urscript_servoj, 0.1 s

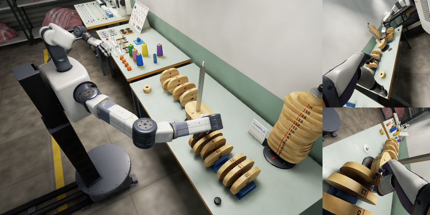R joints 94 83 -107 64 -41 72 62, 492 -587 146, 34 -5 -94, 16 99 0, 15, tips 15 25 124, 15 69 126, 7 43 74, -10 41 66, -22 39 59. L joints 6 69 26 130 121 -78 -26, 355 251 334, 12 -32 -94, -32 88 -34, 96, tips 15 12 123, 21 -106 124, 4 -106 125, -13 -107 122, -28 -104 102. Torso joints 594. Base. Camera -110 -998 998, 44 58 -69, 76 -65 -6
servoj([1.6466, 1.4439, -1.8661, 1.1196, -0.7237, 1.2574, 1.0846]) # right
rq_move(214) # right
set_thumb([0.015, 0.025, 0.124]) # right
set_index([0.015, 0.069, 0.126]) # right
set_middle([0.007, 0.043, 0.074]) # right
set_ring([-0.010, 0.041, 0.066]) # right
set_little([-0.022, 0.039, 0.059]) # right
servoj([0.1083, 1.1980, 0.4595, 2.2628, 2.1148, -1.3576, -0.4512]) # left
rq_move(0) # left
set_thumb([0.015, 0.012, 0.123]) # left
set_index([0.021, -0.106, 0.124]) # left
set_middle([0.004, -0.106, 0.125]) # left
set_ring([-0.013, -0.107, 0.122]) # left
set_little([-0.028, -0.104, 0.102]) # left
set_torso([0.594])
set_base([0.000, 0.000, 0.0000])

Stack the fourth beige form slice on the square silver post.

servoj([1.6465, 1.4435, -1.8659, 1.1188, -0.7231, 1.2577, 1.0839]) # right
rq_move(229) # right
set_thumb([0.015, 0.030, 0.124]) # right
set_index([0.015, 0.063, 0.126]) # right
set_little([-0.021, 0.039, 0.059]) # right
set_base([0.000, 0.000, -0.0002])
